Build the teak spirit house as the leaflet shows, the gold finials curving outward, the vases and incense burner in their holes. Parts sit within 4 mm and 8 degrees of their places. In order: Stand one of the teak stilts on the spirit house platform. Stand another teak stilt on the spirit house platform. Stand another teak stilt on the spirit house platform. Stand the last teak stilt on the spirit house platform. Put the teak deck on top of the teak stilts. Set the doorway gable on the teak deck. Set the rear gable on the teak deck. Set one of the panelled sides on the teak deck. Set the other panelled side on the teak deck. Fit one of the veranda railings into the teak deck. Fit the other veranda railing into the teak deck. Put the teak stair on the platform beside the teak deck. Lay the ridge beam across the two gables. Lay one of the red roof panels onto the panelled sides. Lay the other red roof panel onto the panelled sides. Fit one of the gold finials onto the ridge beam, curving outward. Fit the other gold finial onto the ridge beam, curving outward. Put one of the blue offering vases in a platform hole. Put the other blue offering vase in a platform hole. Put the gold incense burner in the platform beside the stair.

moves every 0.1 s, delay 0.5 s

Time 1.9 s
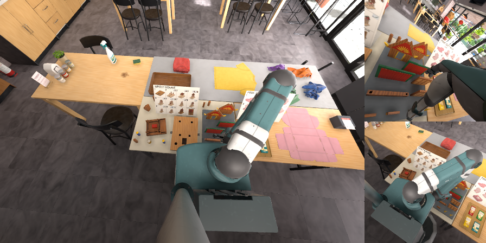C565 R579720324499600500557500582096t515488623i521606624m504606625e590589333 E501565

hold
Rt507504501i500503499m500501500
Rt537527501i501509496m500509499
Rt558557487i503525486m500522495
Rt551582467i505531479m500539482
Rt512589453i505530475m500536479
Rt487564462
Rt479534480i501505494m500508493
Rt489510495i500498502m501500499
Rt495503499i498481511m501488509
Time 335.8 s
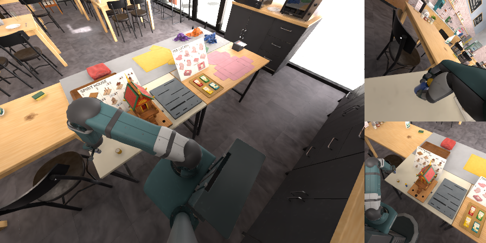C557 R359699319500600500403500524017t515531624i522563626m504563625e432571304 E449558

R546493530500510499500
R547493531500510499500
R546493531500511500500
R546493531500512500500
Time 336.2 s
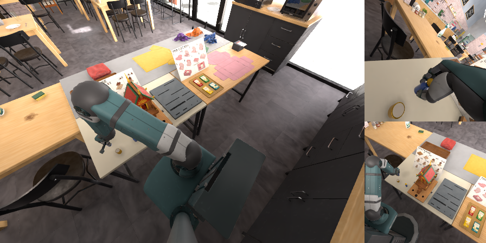C558 R377694331499600500407499536017t516531625i522563626m504563625e440562311 E449558

R547493531500512500500
R547493531501512500500
R547493532501513500500
R547493532500513499500
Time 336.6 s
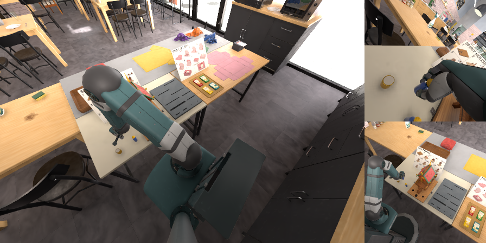C558 R397691343499600500414499551017t516531625i522563626m504563625e449556317 E449558

R547493531500514499500
R547493531500514500500
R548494531501514500500
R549497532501515500500
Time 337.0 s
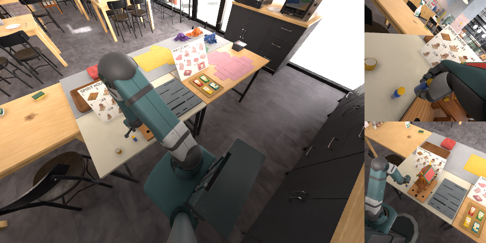C558 R416688356498600501425498566017t516531625i522563626m504563625e459551324 E449558

R548502532500515500500
R545510530500514499500
R541518526501512499500
R531527520501509500500
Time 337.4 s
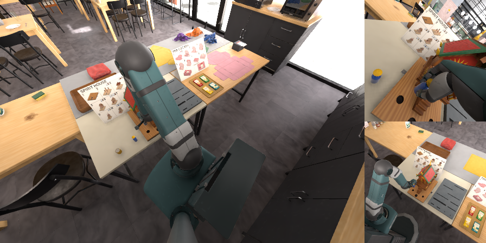C558 R439685370498600502443497582017t516531625i522563626m504563625e471548330 E449558

R521532514501506500500
R512529508
R506521504500501499500
R503512502
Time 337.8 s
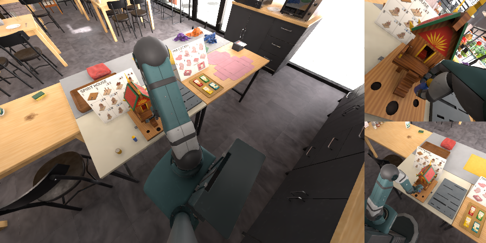C558 R454689380498600502458497591017t516531625i522563626m504563625e479551338 E449558

R501506500
hold
hold
hold
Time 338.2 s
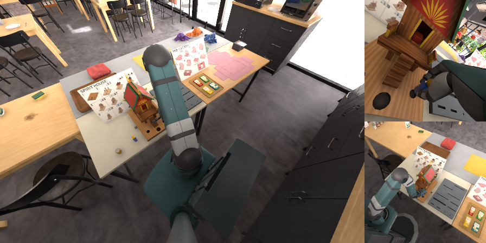C558 R460701384498600502463497593017t516531625i522563626m504563625e478561349 E449558

hold
hold
R500500500
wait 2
R501503498506500502500
R502505497512500505500
R502506496515500505500
R502507496514499505500t501516494
R501507496508500503500
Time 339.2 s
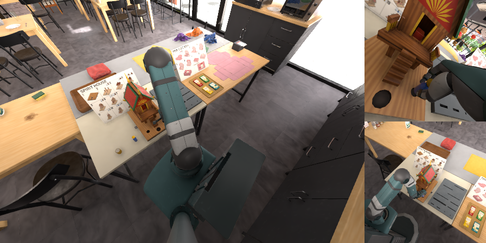C558 R460702384499600502463497593017t516531625i522563626m504563625e478563350 E449558

R500507498503500501500
R500504499
R501502498
R501501498499500500500
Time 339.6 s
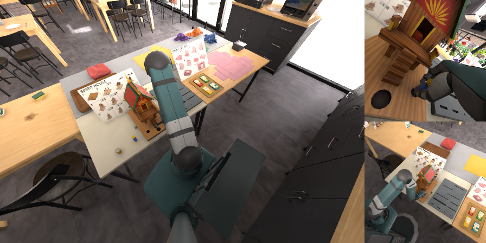C558 R461704384492598519464479591017t516531625i522563626m504563625e476572355 E449558

R500500499497500499500
R499500503491500497500
R498501505486500495500
R498501505487500495500
